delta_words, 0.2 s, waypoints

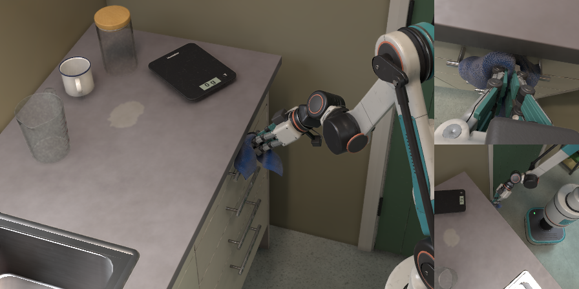R 39 1353 1401, -66 71 25, 39 4 92, 5. Camera 2198, -4 69 72, 100 5 0

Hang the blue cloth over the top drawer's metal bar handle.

R right 17 up 22 near 5 tipnear 3 cw 5 tipleft 8 close 5
